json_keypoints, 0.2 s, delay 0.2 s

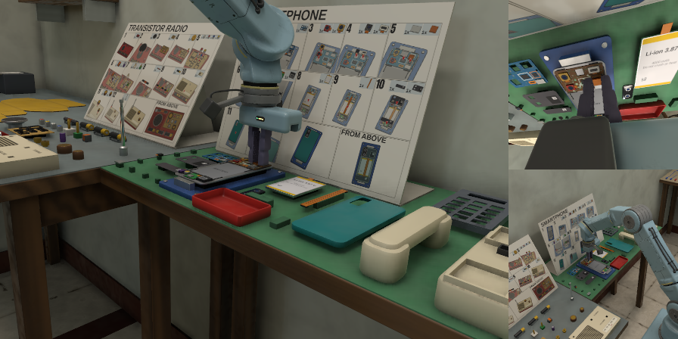R 627 -108 40, 0 0 -100, 0 -100 0, 11. Camera 104 -597 222, 70 66 -28, 69 -72 4
{"arm": {"points": [627.7, -108.9, 159.5, 627.2, -92.8, 39.6, 627.3, -123.8, 39.5]}}

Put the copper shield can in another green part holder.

{"arm": {"points": [609.0, -87.1, 170.6, 608.5, -72.8, 50.6, 608.5, -100.3, 50.5]}}
